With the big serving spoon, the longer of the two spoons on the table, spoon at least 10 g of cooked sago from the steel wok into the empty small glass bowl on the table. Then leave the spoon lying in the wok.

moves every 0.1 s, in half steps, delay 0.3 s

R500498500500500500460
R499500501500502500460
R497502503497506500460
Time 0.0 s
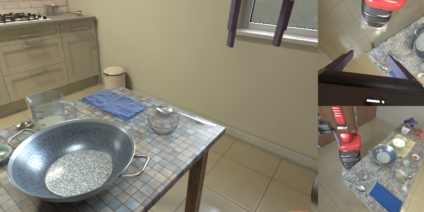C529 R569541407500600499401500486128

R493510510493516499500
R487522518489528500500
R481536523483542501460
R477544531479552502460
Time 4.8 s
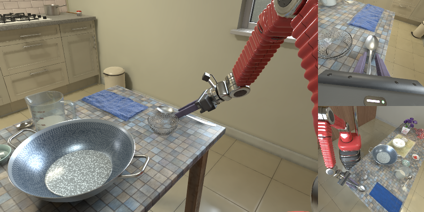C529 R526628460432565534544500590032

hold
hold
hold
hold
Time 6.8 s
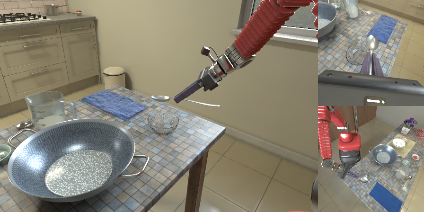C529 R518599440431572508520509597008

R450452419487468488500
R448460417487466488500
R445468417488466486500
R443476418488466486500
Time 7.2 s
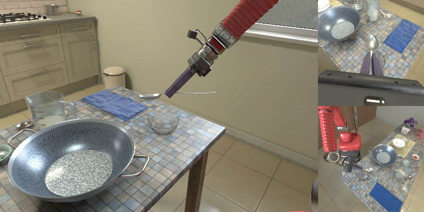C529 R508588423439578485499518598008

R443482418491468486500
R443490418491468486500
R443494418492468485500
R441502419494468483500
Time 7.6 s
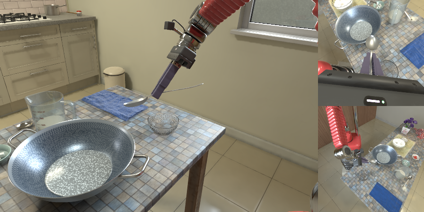C529 R497584407452581468480525595008

R440506418495468485500
R443510420495470485500
R447510427497474486500
R459510447497480489500
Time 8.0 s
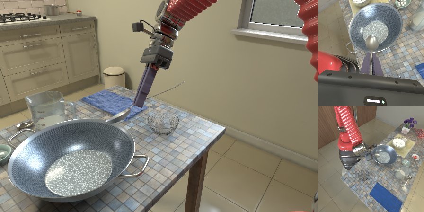C529 R483585388474585454460534585008

R475504469497488494500
R489500485499494499500
R497498494
hold
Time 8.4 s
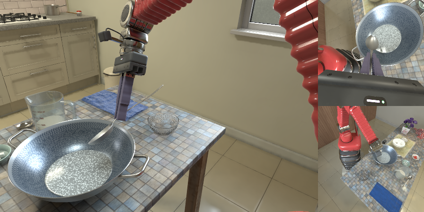C529 R475587378486585450452539578008

hold
R500500500
R500508500498500493500
R500520500499500483500
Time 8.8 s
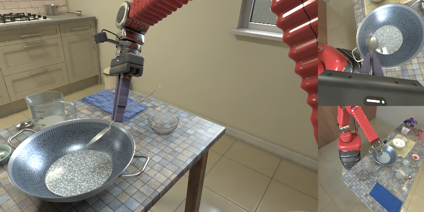C529 R475587378487585450451539578008

R500534500499500472500
R499546499497500465500
R496552499497500462500
R496552499497500465500
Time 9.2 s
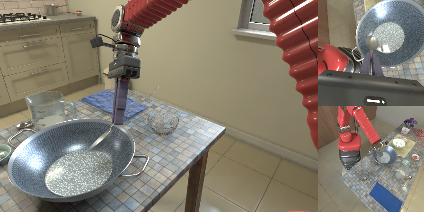C529 R475592378497586449456545578008

R494554500499500477500
R490554502500500489500
R477538501
R460522502
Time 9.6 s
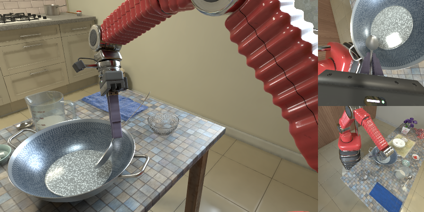C529 R474603378518583447468556577008

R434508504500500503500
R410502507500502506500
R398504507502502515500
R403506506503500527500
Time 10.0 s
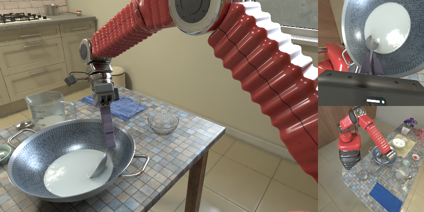C529 R466610378519583447469556577008

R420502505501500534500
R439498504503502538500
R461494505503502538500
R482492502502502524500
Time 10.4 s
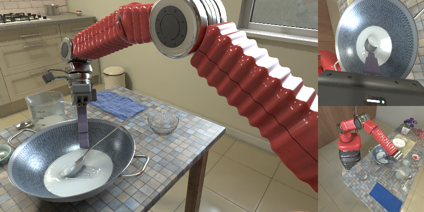C529 R446611380506585448460550577000

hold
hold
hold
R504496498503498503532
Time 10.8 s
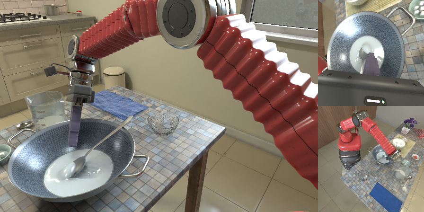C529 R440610380490586449453541578000

R510492498507496507500
R520486499513492512500
R530482500519488518500
R534482499522486520500
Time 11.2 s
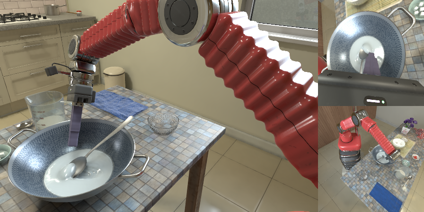C529 R442610380488587452450537579005

R535486497522484523500
R535492497522484523500
R535498497524486522500
R534504499522486520500
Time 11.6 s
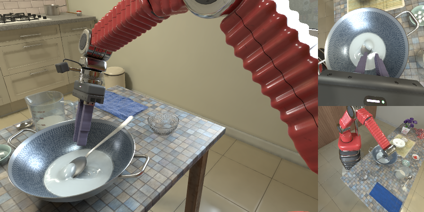C529 R448607380480591463439518577032

R530508497519486520500
R517518494513490515500
R502528491509494508500
R494532492
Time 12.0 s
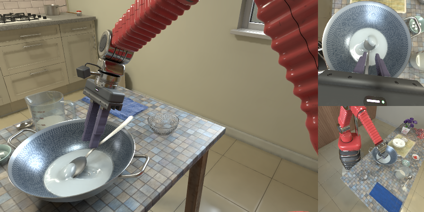C529 R455608380468591475430495571032

R490528493
R491518495
R496510496
hold
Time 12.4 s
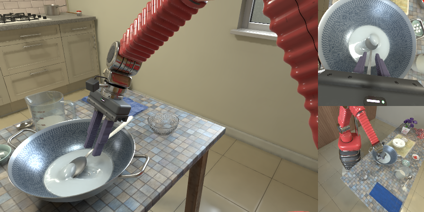C529 R455615378465591477429490569032

hold
hold
R500498500500500500468
hold
